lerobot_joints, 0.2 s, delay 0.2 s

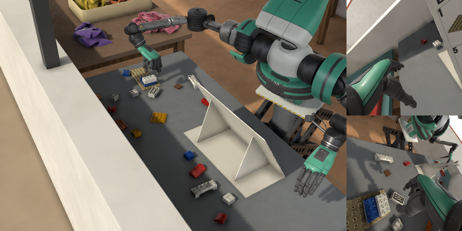R joints 119 95 -102 77 -58 110 54, 357 -543 106, 11 5 -99, -37 93 1, 28, tips 15 17 125, 15 76 125, 6 43 74, -10 40 66, -22 39 60. L joints 13 64 23 127 62 -88 24, 472 364 148, 0 1 -100, -100 0 0, 96, tips 15 12 123, 21 -106 124, 4 -106 125, -13 -107 122, -28 -104 102. Torso joints 149. Base. Camera 1455 724 1189, -54 -56 -63, -72 70 0
{"right_j1.pos": 118.7, "right_j2.pos": 95.1, "right_j3.pos": -101.8, "right_j4.pos": 76.9, "right_j5.pos": -57.5, "right_j6.pos": 110.1, "right_j7.pos": 54.4, "right_grip.pos": 29, "right_thumb_x.pos": 15.5, "right_thumb_y.pos": 16.5, "right_thumb_z.pos": 124.8, "right_index_x.pos": 14.7, "right_index_y.pos": 76.2, "right_index_z.pos": 125.4, "right_middle_x.pos": 6.3, "right_middle_y.pos": 43.0, "right_middle_z.pos": 74.1, "right_ring_x.pos": -10.1, "right_ring_y.pos": 40.2, "right_ring_z.pos": 65.9, "right_little_x.pos": -21.6, "right_little_y.pos": 39.1, "right_little_z.pos": 59.6, "left_j1.pos": 13.1, "left_j2.pos": 63.7, "left_j3.pos": 22.7, "left_j4.pos": 127.5, "left_j5.pos": 62.2, "left_j6.pos": -88.3, "left_j7.pos": 24.0, "left_grip.pos": 100, "left_thumb_x.pos": 15.1, "left_thumb_y.pos": 12.0, "left_thumb_z.pos": 123.1, "left_index_x.pos": 21.1, "left_index_y.pos": -105.6, "left_index_z.pos": 124.2, "left_middle_x.pos": 4.0, "left_middle_y.pos": -106.2, "left_middle_z.pos": 125.3, "left_ring_x.pos": -12.5, "left_ring_y.pos": -106.9, "left_ring_z.pos": 121.5, "left_little_x.pos": -28.1, "left_little_y.pos": -104.4, "left_little_z.pos": 102.2, "t1.pos": 148.6, "forward.pos": 0.0, "left.pos": 0.0, "turn_left.pos": 0.0}

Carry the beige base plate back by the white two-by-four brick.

{"right_j1.pos": 118.2, "right_j2.pos": 100.6, "right_j3.pos": -100.6, "right_j4.pos": 76.8, "right_j5.pos": -56.4, "right_j6.pos": 101.1, "right_j7.pos": 74.4, "right_grip.pos": 29, "right_thumb_x.pos": 15.4, "right_thumb_y.pos": 16.6, "right_thumb_z.pos": 124.8, "right_index_x.pos": 14.6, "right_index_y.pos": 75.9, "right_index_z.pos": 125.4, "right_middle_x.pos": 6.3, "right_middle_y.pos": 43.0, "right_middle_z.pos": 73.5, "right_ring_x.pos": -10.1, "right_ring_y.pos": 40.3, "right_ring_z.pos": 65.8, "right_little_x.pos": -21.5, "right_little_y.pos": 38.9, "right_little_z.pos": 59.1, "left_j1.pos": 13.6, "left_j2.pos": 64.0, "left_j3.pos": 22.8, "left_j4.pos": 127.5, "left_j5.pos": 62.6, "left_j6.pos": -88.6, "left_j7.pos": 24.1, "left_grip.pos": 100, "left_thumb_x.pos": 15.0, "left_thumb_y.pos": 12.0, "left_thumb_z.pos": 123.1, "left_index_x.pos": 21.1, "left_index_y.pos": -105.6, "left_index_z.pos": 124.2, "left_middle_x.pos": 4.0, "left_middle_y.pos": -106.2, "left_middle_z.pos": 125.3, "left_ring_x.pos": -12.6, "left_ring_y.pos": -106.9, "left_ring_z.pos": 121.5, "left_little_x.pos": -28.1, "left_little_y.pos": -104.4, "left_little_z.pos": 102.2, "t1.pos": 146.3, "forward.pos": 0.0, "left.pos": 0.0, "turn_left.pos": 0.0}
